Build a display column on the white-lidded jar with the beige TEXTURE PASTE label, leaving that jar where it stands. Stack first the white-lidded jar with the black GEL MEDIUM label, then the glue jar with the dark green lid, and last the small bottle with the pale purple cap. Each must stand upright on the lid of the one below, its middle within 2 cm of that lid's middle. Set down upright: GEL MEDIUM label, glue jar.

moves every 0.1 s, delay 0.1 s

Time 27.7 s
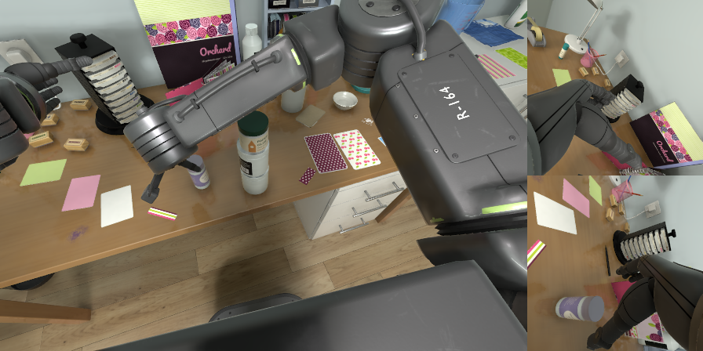C556 R454597325520592534416498554081t513485601i517591603m503594603r489594600l476593582e534531319 L425549330527524593592466482081t513510603i518411604m503411605r489410602l476412586e376528242

hold
R503508502t500502502i500495502m500497502r500496502l500497502
R505517506t500504502i500494502m500495502r500494502l500495503
R508529510501499500500t500505503m500495502r500494502e503516504
R510537513t500507503m500495501r500495501l500497503e504521505
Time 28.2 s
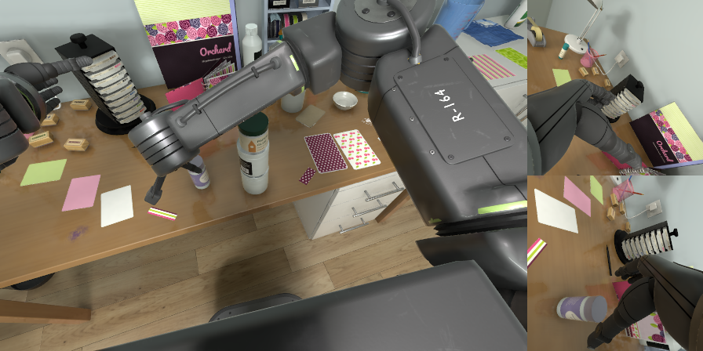C556 R454600326520592534416498554081t512487602i517586605m503591605r489590602l476589585e534533319 L425549330527524593592466482081t513510603i518411604m503411605r489410602l476412586e376528242

R510539514i500498501m500499500l500497502e504523505
R509538513t500517504i500491502m500496501e502523504
R508532511t500501500i500501500m500498500l500500501
R507525508l501498501
R505516505l500499501
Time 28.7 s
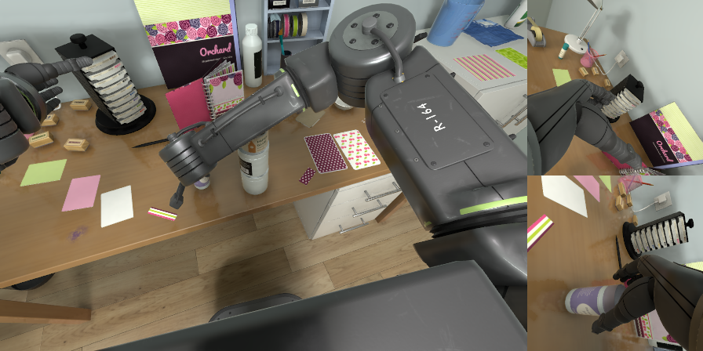C556 R457614331520592535415498553073t513499606i517582606m503586606r489587603l476587586e535540321 L425549330527524593592466482081t513510603i518411604m503411605r489410602l476412586e376528242

hold
hold
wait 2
Rt500504500i500499500m500498500r500498500l500498501
Rt500510500i500493500m500492500r500493500l501493503
Rt500513500i500490500m500488500r500489500l501490504
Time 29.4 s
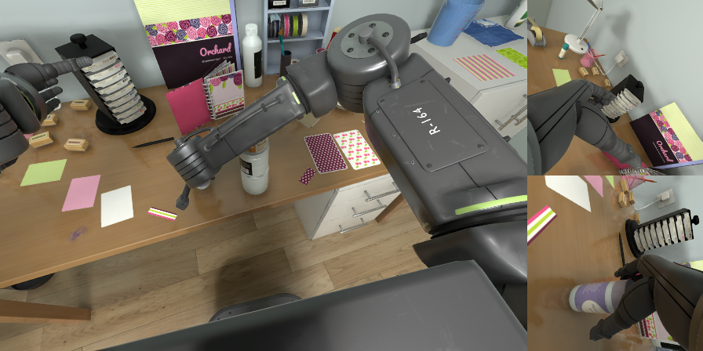C556 R458617332520592535415498553079t513494604i517586605m503585605r489586603l476585588e535543321 L425549330527524593592466482081t513510603i518411604m503411605r489410602l476412586e376528242

Rt500513500i500489500m500488500r500489500
Rt500513500i500490500m500488500r500489500l500491502
Rt500514500i500489500m500488500r500489500l500488501
Rt500513500i500489500m500488500r500489500l500488500
Rt500509500i500489500m500489500r500488500l500490499
